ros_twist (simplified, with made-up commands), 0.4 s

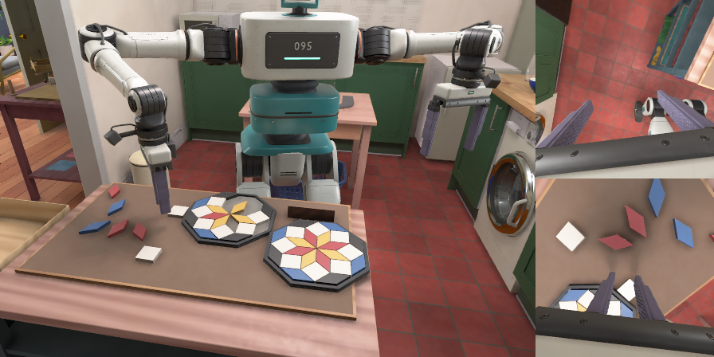R 396 -375 59, 0 1 -100, -93 -36 0, 38. L 350 360 167, 0 -1 -100, 20 -98 1, 128. Base. Camera 1180 -199 545, -88 9 -48, 10 100 1

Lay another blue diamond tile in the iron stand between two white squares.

right_twist: {linear: {x: 0.034, y: -0.235, z: -0.009}, angular: {x: 0.00, y: -0.02, z: -0.19}}
right_gripper: {position: 0.038}
left_twist: {linear: {x: 0.000, y: 0.000, z: 0.000}, angular: {x: 0.00, y: 0.00, z: 0.00}}
left_gripper: {position: 0.128}
cmd_vel: {linear: {x: 0.000, y: 0.000}, angular: {z: 0.000}}
